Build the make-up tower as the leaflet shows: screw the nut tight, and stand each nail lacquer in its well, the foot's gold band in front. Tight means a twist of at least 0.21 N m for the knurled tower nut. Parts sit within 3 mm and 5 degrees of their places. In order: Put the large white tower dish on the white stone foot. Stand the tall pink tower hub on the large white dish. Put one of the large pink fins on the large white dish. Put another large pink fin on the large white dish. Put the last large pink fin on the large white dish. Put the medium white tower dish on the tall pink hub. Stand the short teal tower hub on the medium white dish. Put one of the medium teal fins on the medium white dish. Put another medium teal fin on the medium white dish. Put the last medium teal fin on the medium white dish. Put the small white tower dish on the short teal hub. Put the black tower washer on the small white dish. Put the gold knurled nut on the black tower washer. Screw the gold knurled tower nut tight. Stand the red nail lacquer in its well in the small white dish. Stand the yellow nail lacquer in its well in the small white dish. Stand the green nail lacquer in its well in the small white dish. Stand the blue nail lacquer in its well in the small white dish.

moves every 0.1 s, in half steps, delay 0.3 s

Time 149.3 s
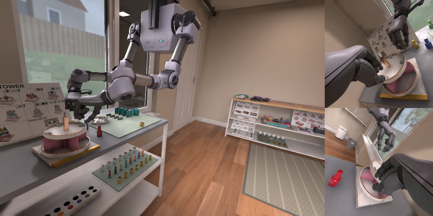C514 R398567443513594470547467418019t515530625i522564625m505564625r489540566l473538559e434515534 L427551401459591499591541490015t515468625i522438625m505438626r489460566l473462559e516515464

R549508595508486504500t500499500i500501500m500501500 L580428484491470509500
R549508598506484505500t500496500i500504500m500504500 L579428482491470509500
R549508598506484505500t500499500i500501500m500501500 L577430483491470509500
R552508598508484504500t500496500i500504500m500503500 L576428482491470509500
R551508597508486504500t500499500i500501500m500501500 L571432483493472508500
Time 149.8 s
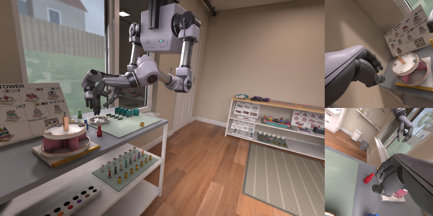C514 R410569469512597477558475423024t515527625i522567625m505567625r489540566l473538559e446519554 L447532396455587481587547511015t515468625i522438625m505438626r489460566l473462559e537518471

R549508598508486507500t500496500i500504500m500504500 L557446486494478505500
R548508596508484507500t500499500i500501500m500501500 L540462491495484504500
R548506596508484504500t500496500i500503500m500503500 L521480495
R549506595508486504500t500499500i500501500m500501500 L508494497498496501500
R549508598506486505500t500496500i500503500m500504500
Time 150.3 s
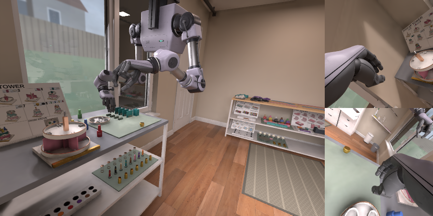C514 R423571494509598484569483430033t515523624i523571626m505571625r489540566l473538559e458518574 L464516392456583466580553527015t515468625i522438625m505438626r489460566l473462559e554516472

R550508600506484505500t500499500i500501500m500501500
R551508597508484504500t500496500i500503500m500503500
R549506595508486504500t501499500i500501500m500501500
R551506597506486505500t501496500i500504500m500504500
R549506598506486505500t500499500i500501500m500501500
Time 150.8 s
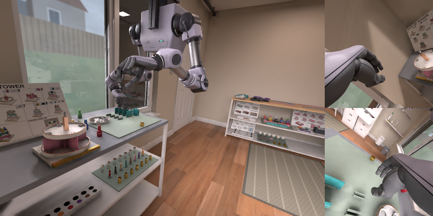C514 R436572519505599491579490439039t514520624i523574626m505574625r489540566l473538559e468510593 L466514392456582464579554529015t515468625i522438625m505438626r489460566l473462559e555516472

R547508592506486505500t500496500i500504500m500503500
R545508589506486505500t500499500i500501500m500501500
R536506570506488505500t500497500i500503500m500503500
R526502553505492504500
R515500524t500498500
